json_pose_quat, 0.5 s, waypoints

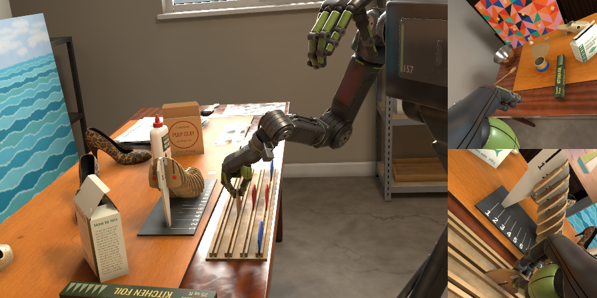R 474 -266 77, -5 -21 -98, 86 -50 6, 0, tips 15 40 124, 24 54 126, 6 55 125, -10 40 63, -21 39 57. L 444 185 484, 0 0 -100, -100 0 0, 96, tips 15 12 123, 21 -106 124, 4 -106 125, -13 -107 122, -28 -104 102. Base. Camera 967 943 625, -34 -89 -31, -92 38 -8
{"right": {"position": [0.474, -0.266, 0.077], "rotation": [0.078, 0.863, 0.493, -0.076], "gripper": 0.000, "thumb": [0.015, 0.040, 0.124], "index": [0.024, 0.054, 0.126], "middle": [0.006, 0.055, 0.125], "ring": [-0.010, 0.040, 0.063], "little": [-0.021, 0.039, 0.057]}, "left": {"position": [0.444, 0.185, 0.484], "rotation": [0.001, 0.707, -0.707, -0.001], "gripper": 0.096, "thumb": [0.015, 0.012, 0.123], "index": [0.021, -0.106, 0.124], "middle": [0.004, -0.106, 0.125], "ring": [-0.013, -0.107, 0.122], "little": [-0.028, -0.104, 0.102]}, "base": [0.000, 0.000, 0.000]}

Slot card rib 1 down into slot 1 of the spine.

{"right": {"position": [0.511, -0.266, 0.145], "rotation": [0.082, 0.809, 0.578, -0.069], "thumb": [0.016, 0.052, 0.120], "index": [0.022, 0.046, 0.123], "middle": [0.006, 0.050, 0.122], "ring": [-0.010, 0.041, 0.058], "little": [-0.021, 0.040, 0.053]}}
